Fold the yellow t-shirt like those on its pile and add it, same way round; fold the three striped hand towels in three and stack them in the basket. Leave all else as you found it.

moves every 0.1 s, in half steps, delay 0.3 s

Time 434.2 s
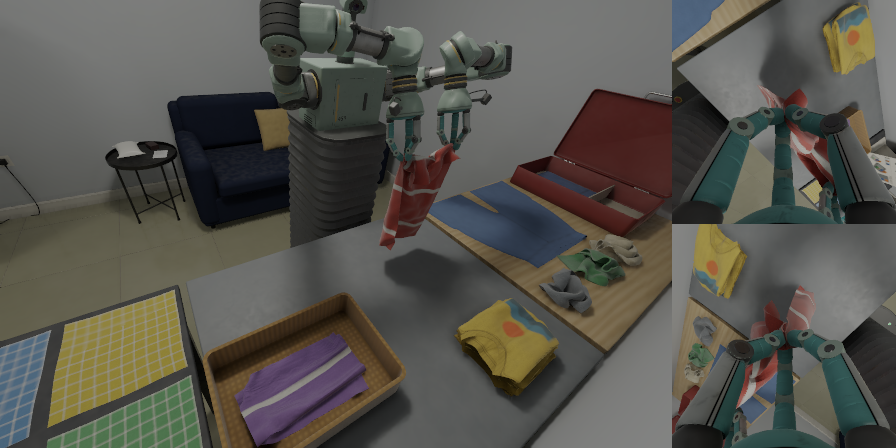C537 R551573425518594472449534579002t500494648i507508648m491506648e473510425 L592573451518594471551466421000t500510648i504495647m494495648e631525516

R488504495 L509504508
R487504497 L509504508
R487504497499502499500 L509504508
R487504497 L509504508
R487506497 L509506508
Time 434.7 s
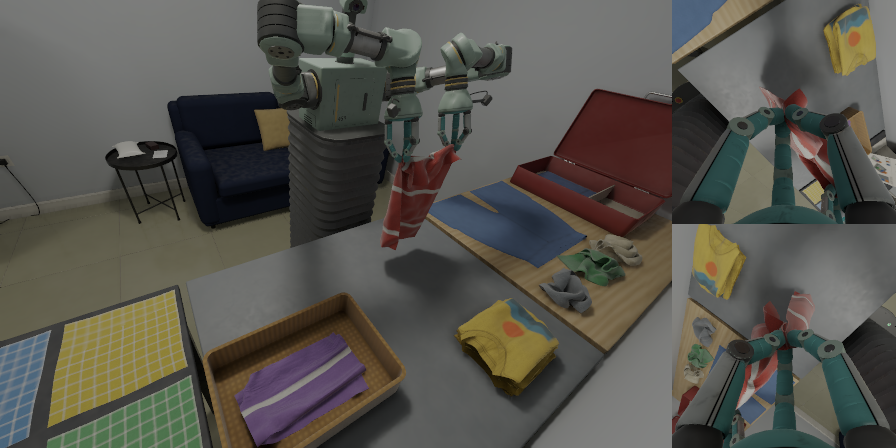C537 R550574424518594472449534579002t500494648i507508648m491506648e472511425 L593574451518594471550466421000t500510648i504495647m494495648e632526517

R488506495 L508506509
R488506495 L508506509500502500500
hold
L503500505
hold
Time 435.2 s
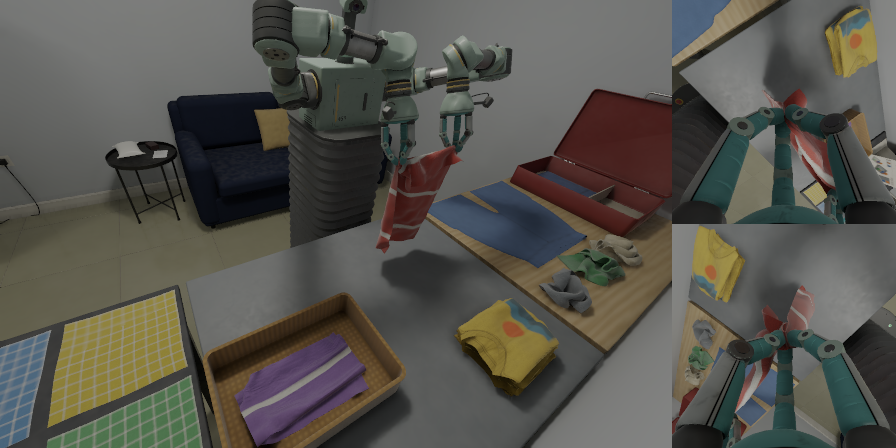C537 R548576423518594471450534580002t500494648i507508648m491506648e469512424 L595576452518594471550466421000t500510648i504495647m494495648e633527519

hold
hold
hold
hold
hold
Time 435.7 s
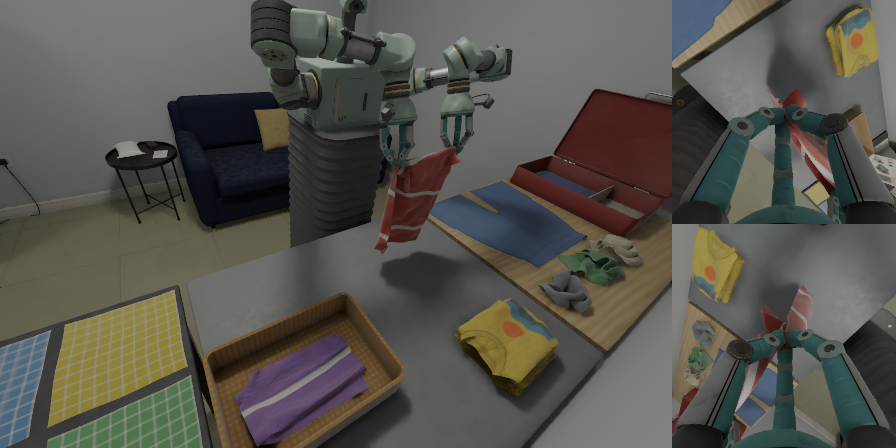C537 R547576423518594471450534580002t500494648i507508648m491506648e468512424 L596576453518594471550466420000t500510648i504495647m494495648e634527520

hold
hold
hold
hold
hold
hold
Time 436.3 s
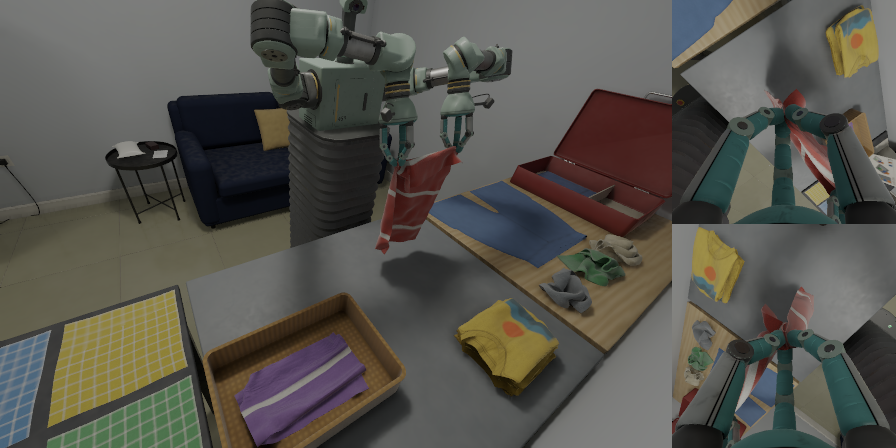C537 R547576423518594471450534580002t500494648i507508648m491506648e468512424 L596576453518594471550466420000t500510648i504495647m494495648e634527520

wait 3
R487506512503500503500 L486498509503500500500
R474514520504500504500 L474500520506500502500
R464522529509500505500 L463500526509500505500
R459524531510500506500 L458502530510500506500
R460524534510500506500 L457502531510500506500
R461526532512500508500 L457502531510500506500
R461526532510500506500 L458502532510500506500
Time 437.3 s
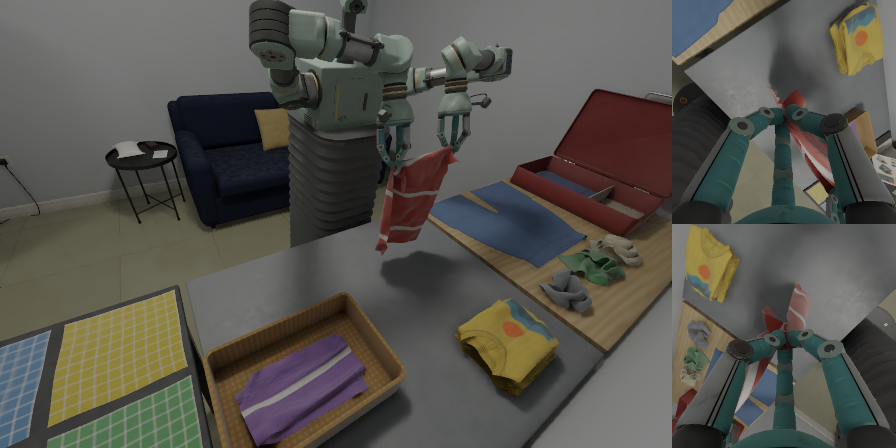C537 R545578425517595473450532580002t500494648i508507648m491506648e467513423 L593576455517595473550468420000t500510648i504495647m494495648e633527519

R461526532512500508500 L459502531510498506500
R460526534510500506500 L459504531512498508500
R460526534512500508500 L457502531512500508500
R460526534510500506500 L457502531512500508500
R460526534512500508500 L457502531510500506500
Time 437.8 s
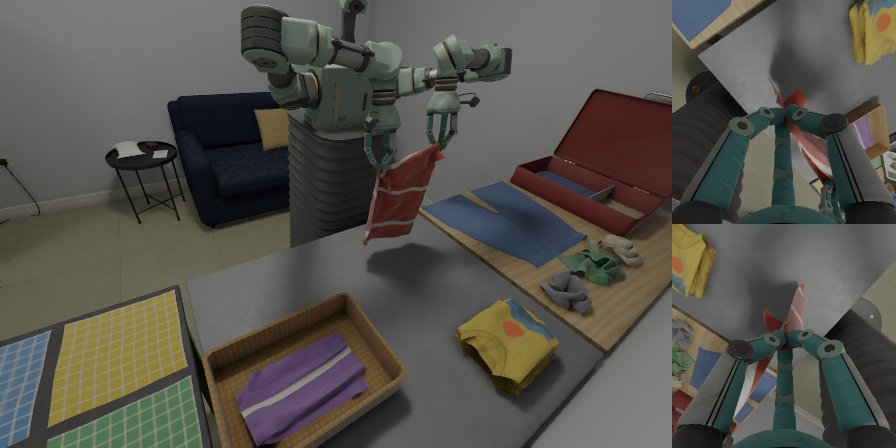C537 R537583431513597480448524582002t500494648i508507648m491506648e464516422 L585577460513597480551476418000t500510648i504495647m494495648e632527516

R461526532510500506500 L459502531510500506500
R461526532509500508500 L458502532510500506500
R461526532509500508500 L459502531510500506500
R461524532509500508500 L461502529510500506500
R470518524509500505500 L472502523
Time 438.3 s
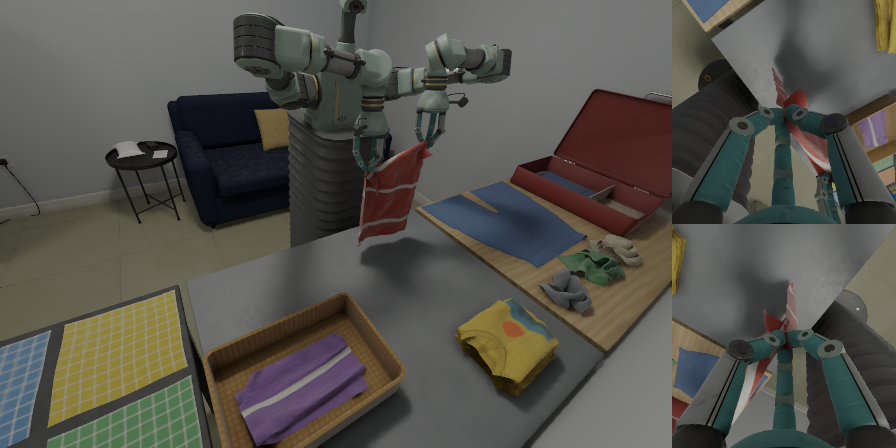C537 R530589437509599487448516584002t500494648i508508648m491506648e460519420 L577578466509599487553484416000t500510648i504495647m494495648e630527512

L481500515
hold
hold
hold
hold
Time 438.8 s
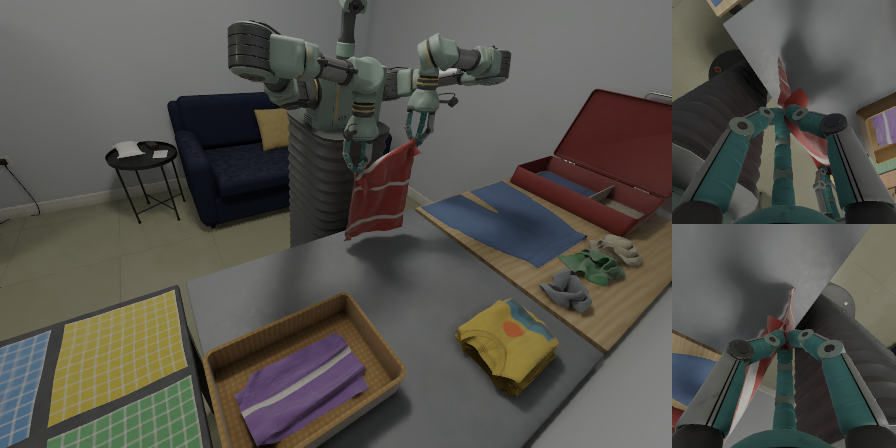C537 R523593442505600492447509584002t500494648i508508648m491506648e457522419 L570579471505600493553491416000t500510648i504495647m494495648e628528509

hold
hold
hold
hold
hold
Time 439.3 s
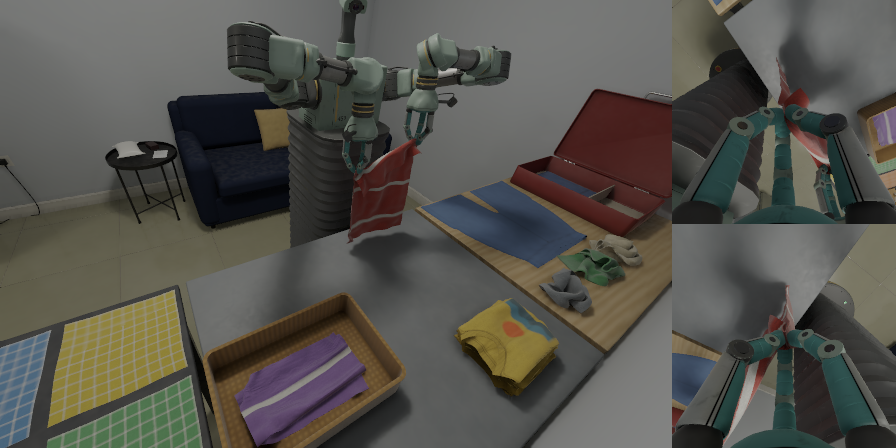C537 R523593442505600493447508584002t500494648i508508648m491506648e457522419 L570579471505600493553491416000t500510648i504495647m494495648e628528509

hold
hold
hold
hold
hold
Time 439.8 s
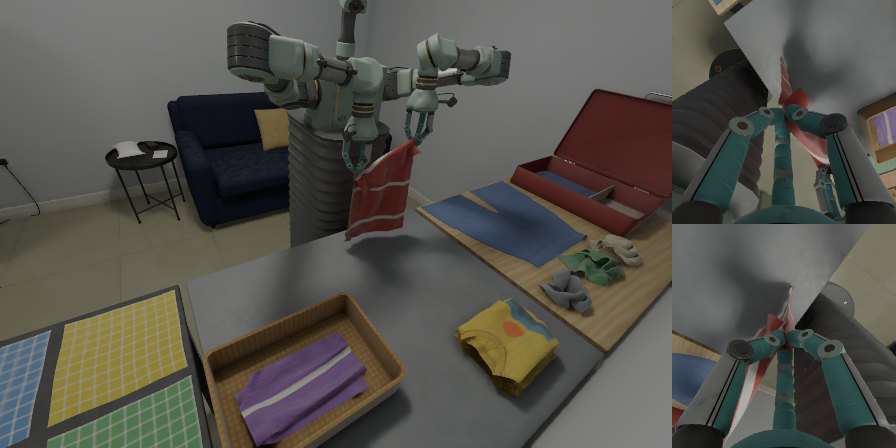C537 R523593442505600493447508584002t500494648i508508648m491506648e457522419 L570579471505600493553491416000t500510648i504495647m494495648e628528509

hold
hold
hold
hold
hold
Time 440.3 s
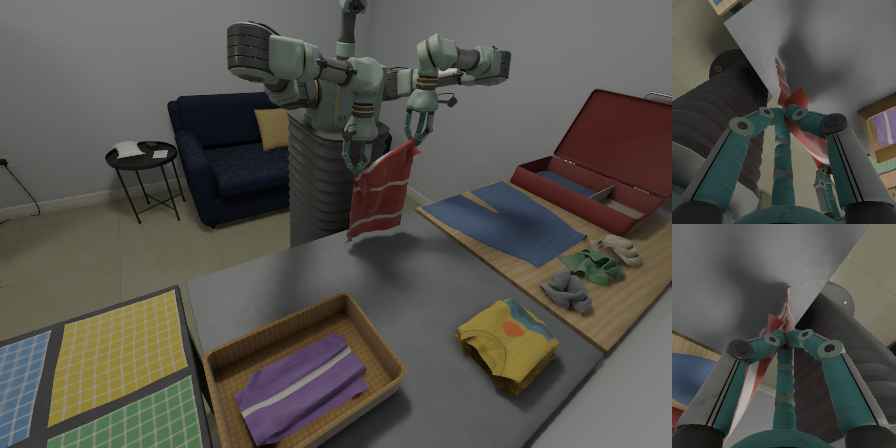C537 R523593442505600493447508584002t500494648i508508648m491506648e457522419 L570579471505600493553491416000t500510648i504495647m494495648e628528509

hold
hold
R500500500 L501500501
R507512493497500500500 L507512493
R514526481 L514526481497500500500
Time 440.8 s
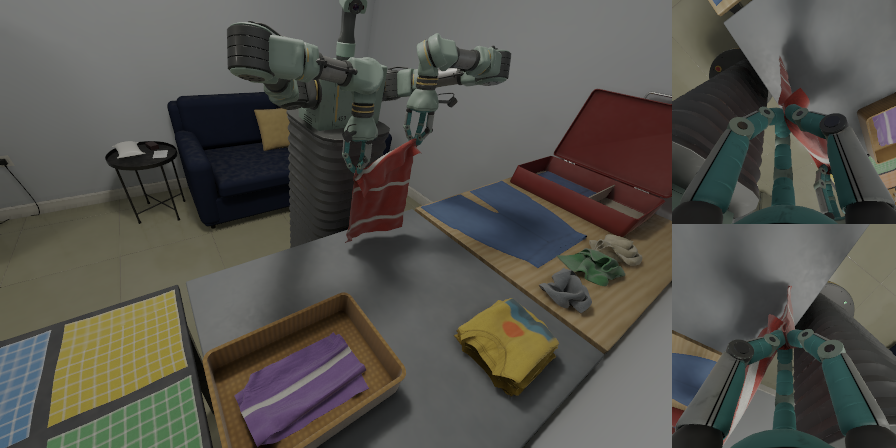C537 R523593442505600493447508584002t500494648i508508648m491506648e457522419 L570579471505600493553491416000t500510648i504495647m494495648e628528509

R520538472496500499500 L521536473496500499500
R523544467496500499500 L525542469
R525546466496500496500 L525544466496500499500
R525546466494500498500e521526489 L525544466496500499500
R525546463496500496500e519526490 L525546463494500498500
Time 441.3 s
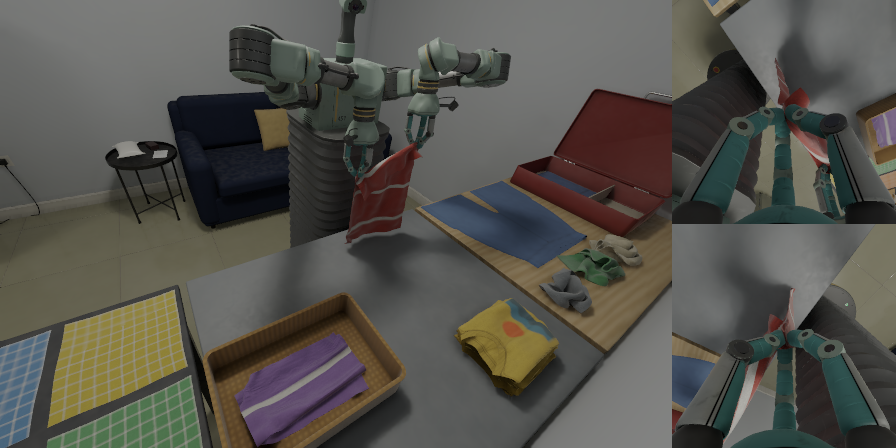C537 R525597440505600492447509584002t500494648i508508648m491506648e459524418 L572582469505600492553490416000t500510648i504495647m494495648e629531509

R529546459494500498500 L527548460496500496500
R528548456494500498500 L530548457496500496500
R531550453494500498500 L531550453496500496500
R531550453496500496500 L531548453494500498500
R531550453496500496500 L531550453493500496500
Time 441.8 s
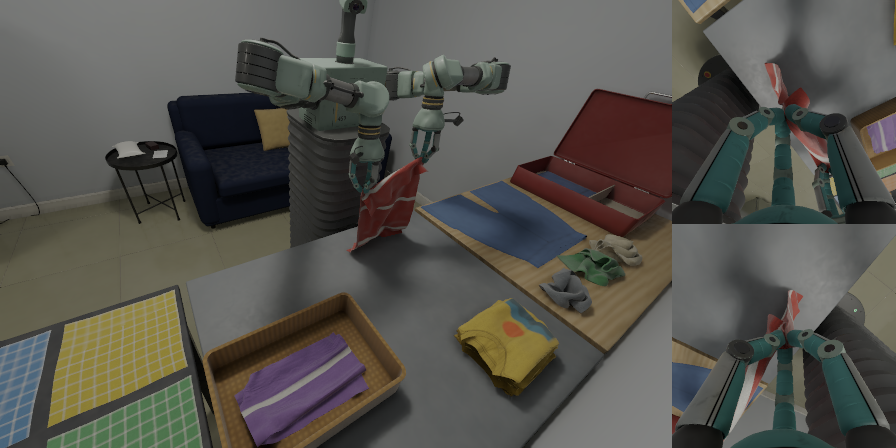C537 R530606432506599489447513584002t500494648i508508648m491506648e462529416 L577591461506599489553488416000t500510648i504495647m494495648e630536508

R531548453494500495500 L531548453
R530548454493500496500 L533548454493500496500
R531548453493500496500 L533548454
R531548453494500498500 L533548454493500496500
R531548453494500498500 L533550454
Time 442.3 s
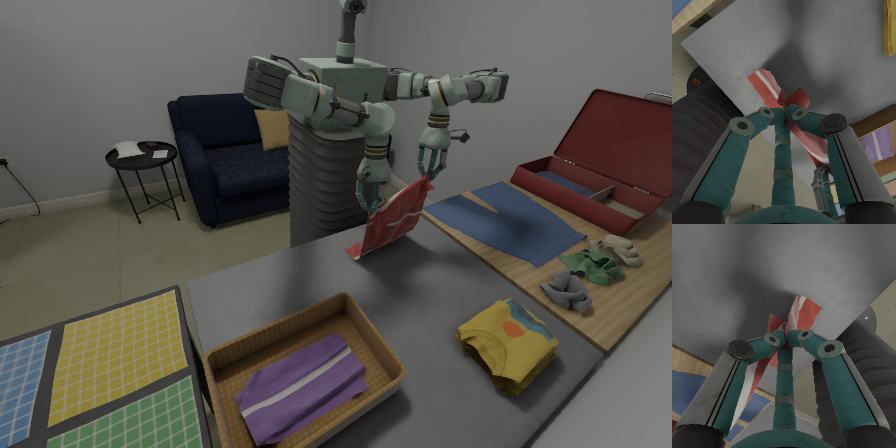C537 R536616423508599486448516584002t500494648i508508648m491506648e466536414 L583601452508599486552484416000t500510648i504495647m494495648e631542506

R531548453494500498500 L531548453494500495500
R531550453494500498500 L531550453
R531548453494500495500 L531548453496498496500
R530550451 L531548453494500498500
R530548454494500495500 L530548454493500496500
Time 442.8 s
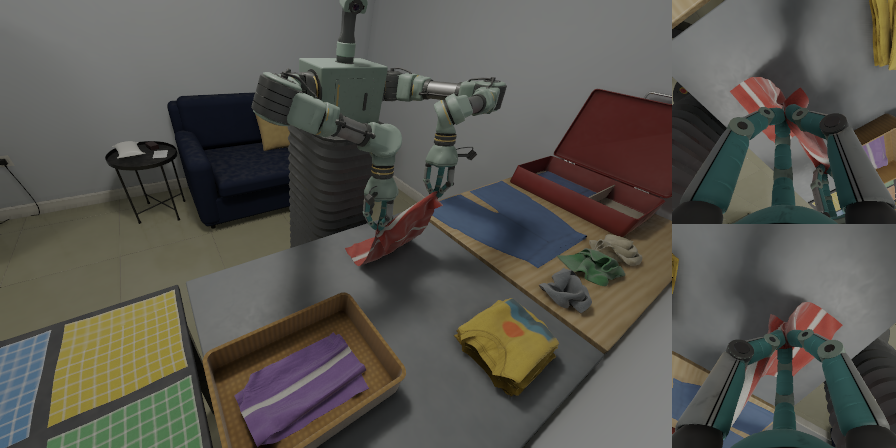C537 R542625413510598483448520583002t500494648i508508648m491506648e471543413 L589611442510598483552480417000t500510648i504495647m494495648e630549505

R526542459 L530548454493500496500
R522536466494500498500 L530548457
R519532469 L530548457494500498500
R520530472494500498500 L529548459494500498500
R518530473 L529548459493500496500
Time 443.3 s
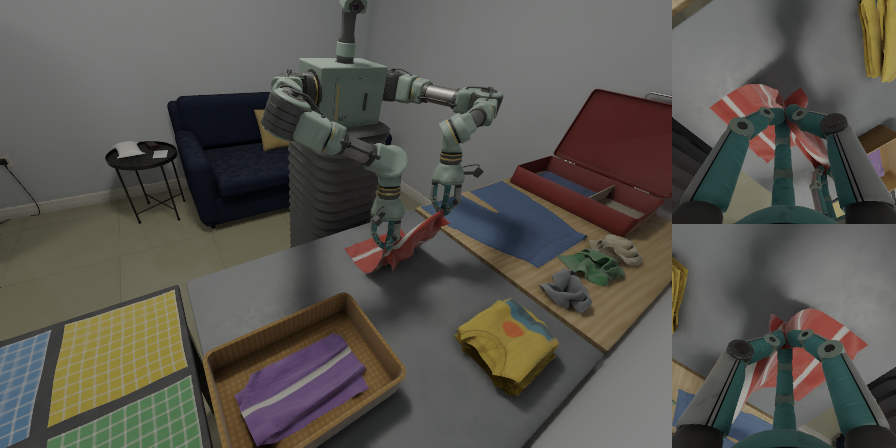C537 R548635404512597480449524582002t500494648i508508648m491506648e476550412 L595620433512597480552476418000t500510648i504495647m494495648e629555502

R518530473 L529548459
R518528473497500497500 L527548457494500495500
R518528473497500497500 L527548457
R518528473496500496500 L527548457496500496500
R518528473 L529548459494500498500
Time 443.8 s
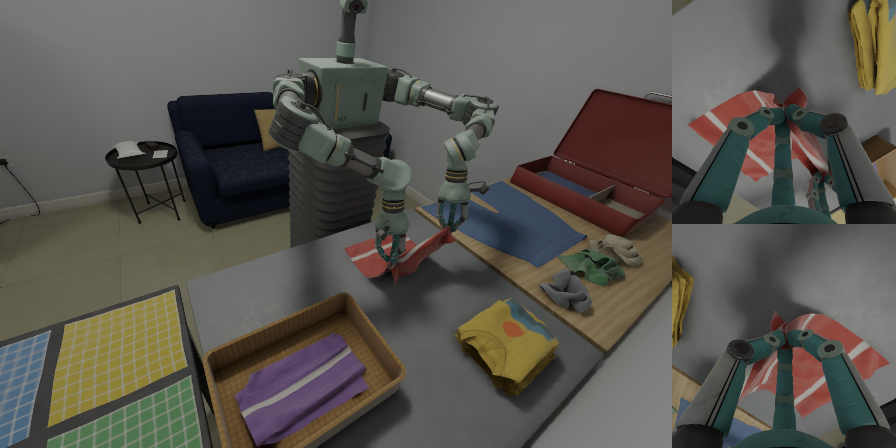C537 R552641397514596477449526582002t500494648i508508648m491506648e479556412 L601630424514596477551473419000t500510648i504495647m494495648e626562499

R518530473494500498500 L527546457493500496500
R518528473 L529548459
R517530475496500499500 L529546459493500496500
R517528475497500497500 L527548460
R514524478497500497500 L526544462494500498500
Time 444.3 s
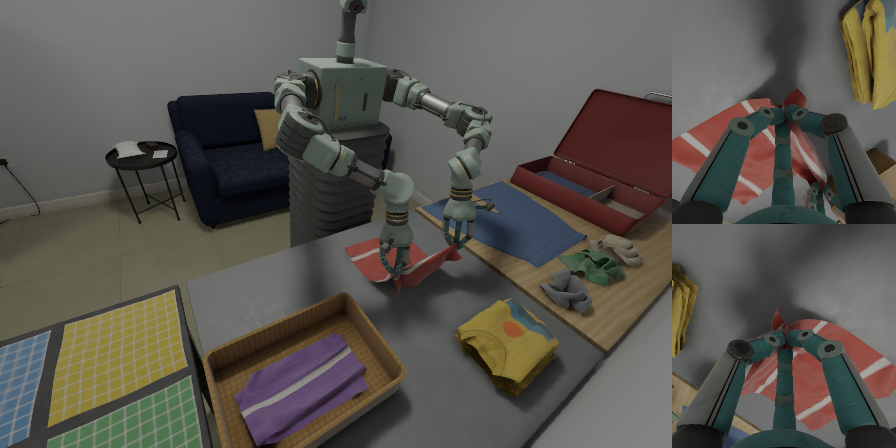C537 R556647392515596475449529581002t500494648i508508648m491506648e483561413 L606640415516595474551470419000t500510648i504495647m494495648e622569495

R513520482497500497500 L522540466494500498500
R512516484 L519536469
R509516487496500499500 L520534472496500496500
R511514488 L520532472496500496500
R509512490 L518532473496500496500
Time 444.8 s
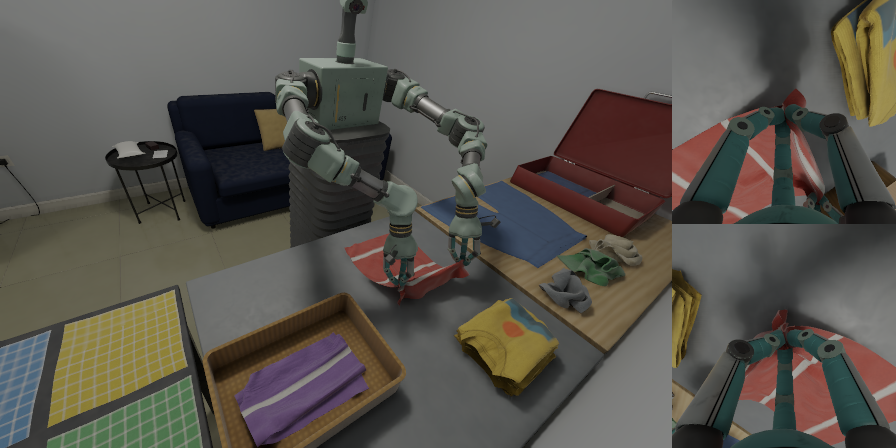C537 R559653387516595474450531581002t500494648i508508648m491506648e486566414 L612649407518594471550466420000t500510648i504495647m494495648e616576492

R507508493499500499500 L513522482
hold
L501502499
hold
hold
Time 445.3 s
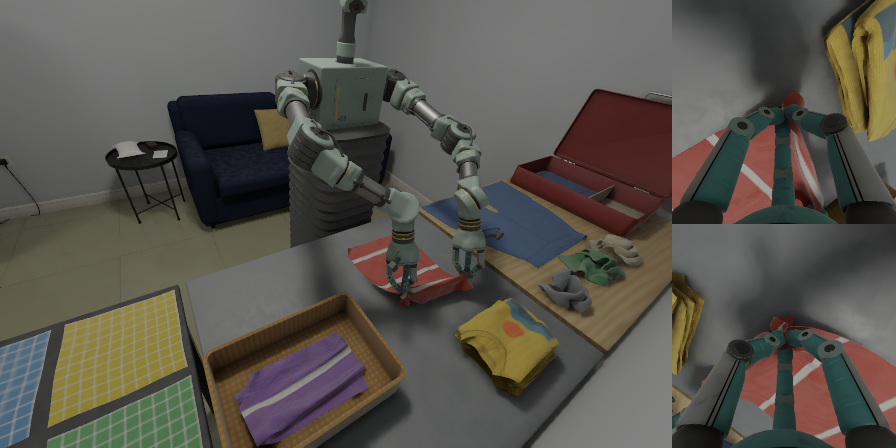C537 R561656384517595472450533580002t500494648i508508648m491506648e489569415 L615655401519593469549463421000t500510648i504495647m494495648e610581488

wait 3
Rt500532476i462475462m537477464 Lt500468477i467522465m537523462
Rt500521484i472481475m527483476 Lt500478485i477516477m527517475
Rt500498495i495494492m505495492 Lt500499495i499503493m504504492
Rt500482499i513504498m488505498 Lt500514499i516493499m485493498
Rt500480500i516507499m485508500 Lt500516499i519491500m482491499
Rt500480501i517509500m483511501 Lt500517501i520490502m481490501
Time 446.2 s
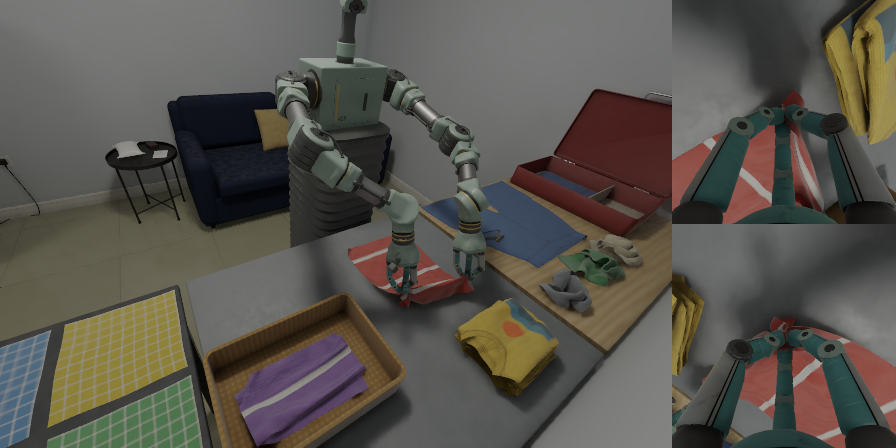C537 R561657383517594472450533580002t500494647i508507648m491506648e489570415 L616657400520593468549463421000t500510647i504495647m494495648e609582487

Rt500492500i509505501m491506501 Lt500507501i510495502m490495502
Rt500499500i503502500m498502500 Lt500501501i503498501m497499501
Ri499500501 Li499500501
hold
Lm501500500
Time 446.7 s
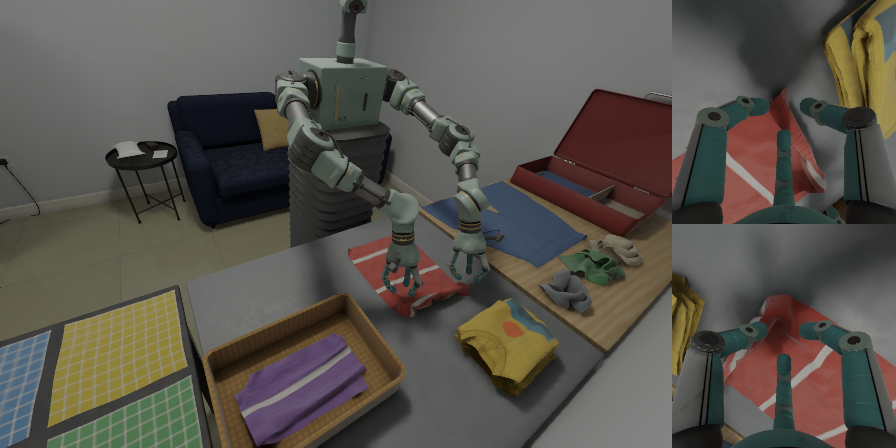C537 R561657383517594472450533580040t500472646i524514646m476514646e489570415 L616656400520593468549463421039t500528646i524487646m476486646e609582487

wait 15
R500496503
hold
hold
R495468512503502500500 L494470513502496504500
R490442518506504502500e494458495 L488442519505494507500
R484416524509506502500e490442491 L483414528506492508500
R482410529511510502500e488436492 L478410534508490509500
R476428540511518502500 L470428549509482511500
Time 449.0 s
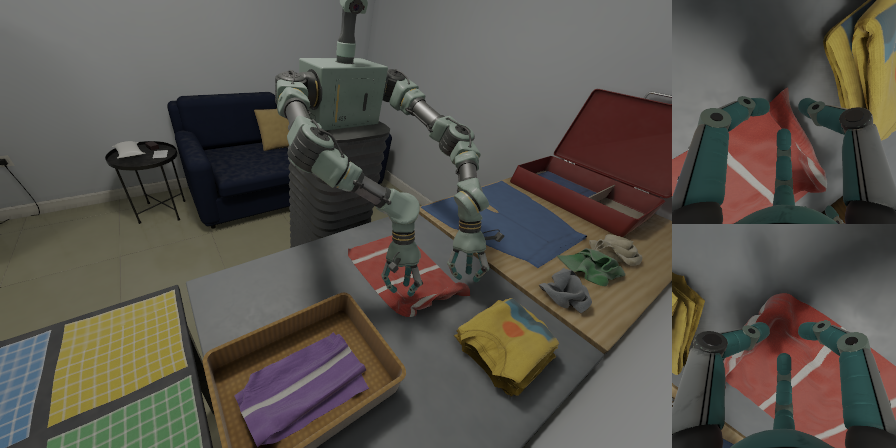C537 R561655384517595472450532581037t500474646i523513647m477513646e489569415 L615655401519593469550463422036t500526647i523487647m477487647e609582488

R468452552513526501500 L460454563508474512500
R460476561513532501500 L452476575508468512500
R457488566514536499500 L448488583507464514500
R457490566514536499500 L447490584508464515500
R456490568514538499500 L446490586508462515500
